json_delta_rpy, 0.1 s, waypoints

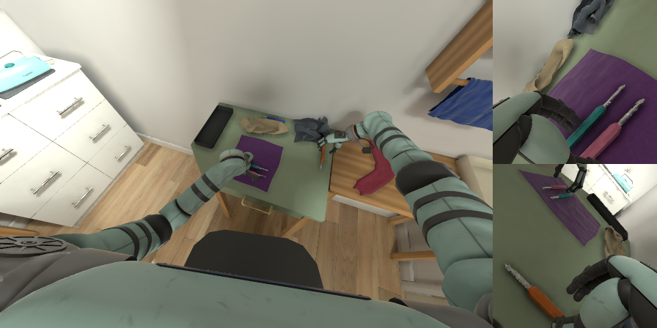R 581 -278 802, 0 0 -100, 20 98 0, 30, tips 13 18 105, 17 61 105, 4 60 105. L 454 56 794, 0 0 -100, -97 23 0, 46, tips 12 -10 105, 18 -69 106, 4 -69 105. Base. Camera 108 9 1398, 51 8 -85, 13 -99 -1

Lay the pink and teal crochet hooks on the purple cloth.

{"right": {"position": {"x": 0.7, "y": 0.2, "z": -0.5}, "rotation": {"roll": -0.2, "pitch": -0.1, "yaw": -0.5}, "thumb": {"thumb_x": 0.3, "thumb_y": -1.3, "thumb_z": -0.1}, "index": {"index_x": 0.0, "index_y": -0.5, "index_z": 0.0}, "middle": {"middle_x": 0.0, "middle_y": 0.1, "middle_z": 0.0}}, "left": {"position": {"x": 6.3, "y": 0.0, "z": -0.9}, "rotation": {"roll": -0.3, "pitch": -0.1, "yaw": -0.5}, "grip": 0.74, "thumb": {"thumb_x": 0.0, "thumb_y": 7.1, "thumb_z": -1.0}, "index": {"index_x": 0.2, "index_y": -6.6, "index_z": 0.1}, "middle": {"middle_x": 0.0, "middle_y": -6.0, "middle_z": -0.1}}}
